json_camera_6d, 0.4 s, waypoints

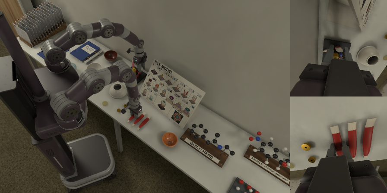R -75 127 1479, -4 60 80, 78 52 -35, 25. L -28 -207 1582, 9 69 72, -62 60 -50, 32. Base. Camera 1275, 4 -60 -80
{"right": {"position": [-0.075, 0.127, 1.479], "rotation": [0.626, -0.610, 0.486, 0.779, 0.520, -0.352], "gripper": 0.025}, "left": {"position": [-0.028, -0.207, 1.582], "rotation": [0.777, 0.408, -0.480, -0.624, 0.603, -0.497], "gripper": 0.032}, "base": [0.000, 0.000, 0.000]}

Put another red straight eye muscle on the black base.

{"right": {"position": [-0.079, 0.094, 1.448], "rotation": [0.544, -0.659, 0.519, 0.838, 0.455, -0.300], "gripper": 0.018}, "left": {"position": [-0.034, -0.232, 1.533], "rotation": [0.863, 0.301, -0.406, -0.497, 0.653, -0.571], "gripper": 0.032}, "base": [0.000, 0.000, 0.000]}
